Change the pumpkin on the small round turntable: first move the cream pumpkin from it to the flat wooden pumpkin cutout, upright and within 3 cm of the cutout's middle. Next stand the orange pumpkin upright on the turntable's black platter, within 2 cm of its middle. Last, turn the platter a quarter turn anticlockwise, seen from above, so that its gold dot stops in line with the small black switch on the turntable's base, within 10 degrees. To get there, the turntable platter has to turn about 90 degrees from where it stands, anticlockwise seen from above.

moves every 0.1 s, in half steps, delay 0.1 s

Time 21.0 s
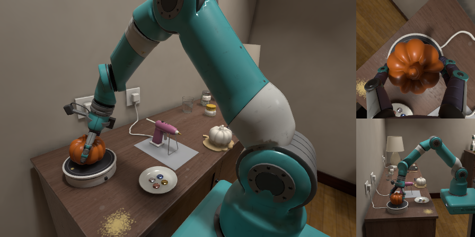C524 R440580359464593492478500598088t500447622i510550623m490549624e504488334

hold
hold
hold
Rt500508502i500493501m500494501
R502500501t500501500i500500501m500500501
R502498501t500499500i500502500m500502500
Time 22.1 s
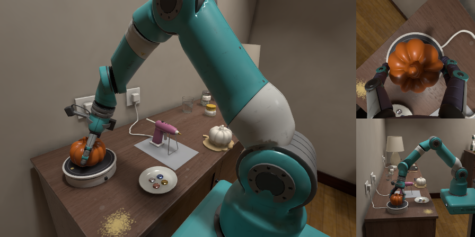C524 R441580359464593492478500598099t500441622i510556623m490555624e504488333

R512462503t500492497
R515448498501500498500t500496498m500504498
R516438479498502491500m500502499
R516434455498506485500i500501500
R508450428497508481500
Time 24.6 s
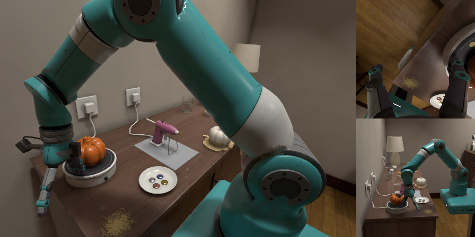C524 R441586325500599486498514599106t500430618i510569620m490568620e493492319

R508510502500496500500
R514508502498488499500
R524506504498478499500
R531506506498472499500
R537506508496466499500m500501500
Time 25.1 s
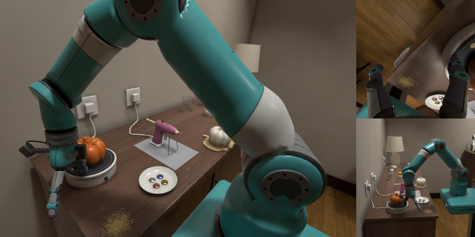C524 R445587326501599488487512598106t500430618i510569620m490569619e494491319

R540506513497462497500
R544506515497462497500
R542506519496462499500
R540506521497460497500
R539506525497460497500
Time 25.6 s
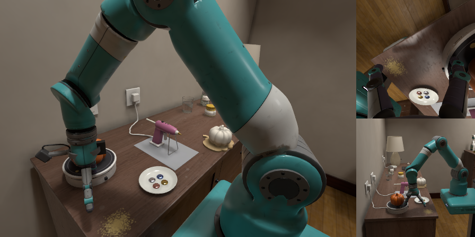C524 R456587329505599489455512588106t500430618i510569620m490569620e499487320

R537506526497460497500
R536506530497462497500
R533506531497462497500
R531506533497460495500i500501499
R528506536499460496500
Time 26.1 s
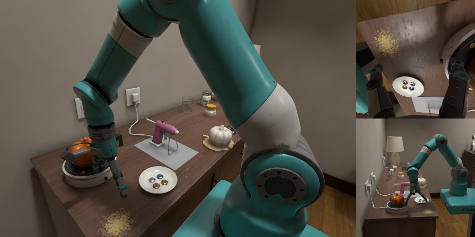C524 R465587336508599492427512567106t500430618i510569620m490569620e503484323

R525506538499460496500
R523506539497460495500
R519506540497462495500
R516506543499460496500
R514506543499460496500
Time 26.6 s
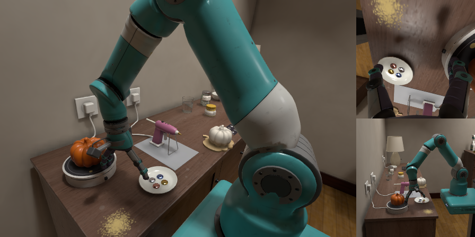C524 R471587346511599496408512537106t500430618i510569619m490569619e506484326

R511506544499460496500i500501500
R507506543499462496500m500499500
R504506540499466496500i500500501
R502506533499470496500
R499506527499476496500
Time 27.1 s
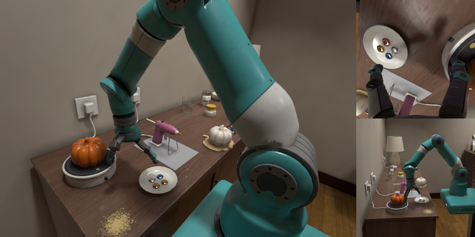C524 R474587357512599500401512504106t500430618i510570619m490569619e506485331

R499506518501484496500
R499506510501492496500
Rm500499501
Ri500499500
hold
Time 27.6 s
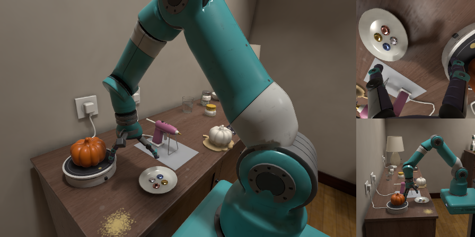C524 R474587361512599501401512494106t500430618i510570619m490570619e506486332

R500502500i500498500
R502490499i500498501
R506474500m500498501
R514454502m500499500
R520440501i500501500
R531428502i500501500m500501500
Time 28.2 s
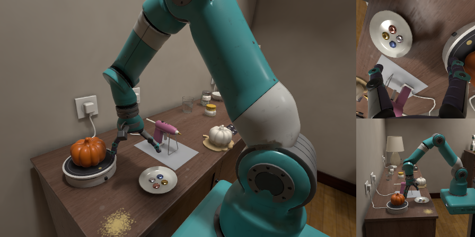C524 R476580361513599501401513494106t500430618i510568620m490568620e509483331

R538420504
R539424502m500501500
R537436501
R529450501
R522462504
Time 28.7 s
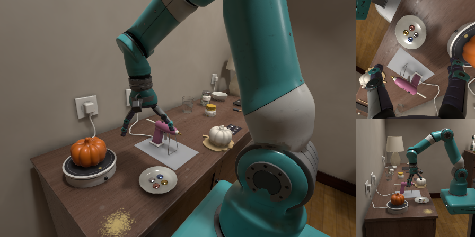C524 R485561361513599501401513494106t500430618i510569620m490569620e522475324

R512480503
hold
hold
hold
hold
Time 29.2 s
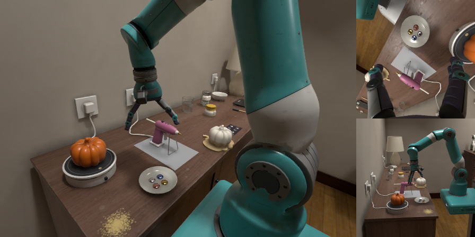C524 R487557362514599501401514494106t500430618i510569620m490569620e525474322

hold
R500500500
hold
hold
hold
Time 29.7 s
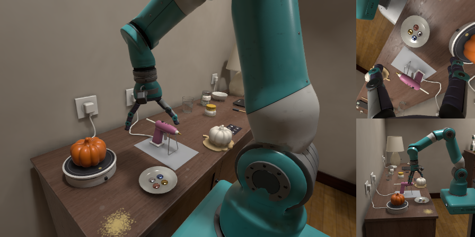C524 R487557362514599501401514494106t500430618i510569620m490569620e525474322

hold
hold
hold
hold
hold
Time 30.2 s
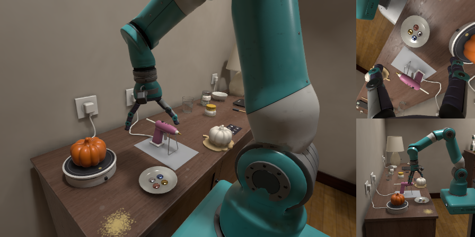C524 R487557362514599501401514494106t500430618i510569620m490569620e525474322

done
